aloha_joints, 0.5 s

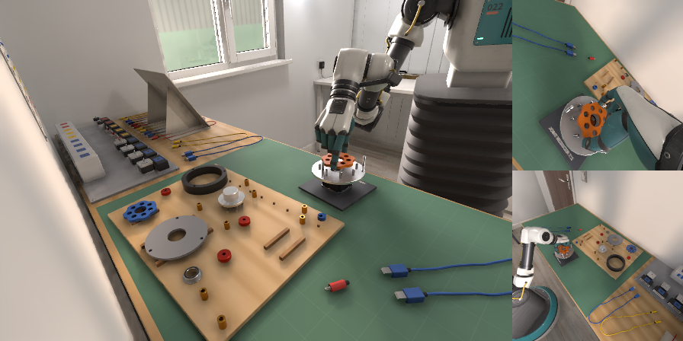R joints 12 19 125 16 -98 12, 452 -293 91, 0 -1 -100, 100 -3 0, 50, tips 16 2 124, 15 89 126, 6 45 63, -10 43 56, -22 42 50. Torso joints 353. Base. Camera 1038 -162 387, -74 -47 -48, -49 87 -9
[0.214, 0.338, 2.190, 0.282, -1.704, 0.209, 0.52, 0.016, 0.002, 0.124, 0.015, 0.089, 0.126, 0.006, 0.045, 0.063, -0.010, 0.043, 0.056, -0.022, 0.042, 0.050, 0.353, 0.000, 0.000, 0.000]

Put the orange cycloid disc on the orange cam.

[0.195, 0.337, 2.180, 0.281, -1.674, 0.215, 0.36, 0.017, 0.017, 0.125, 0.015, 0.073, 0.125, 0.006, 0.045, 0.063, -0.011, 0.043, 0.056, -0.021, 0.042, 0.050, 0.353, 0.000, 0.000, 0.000]
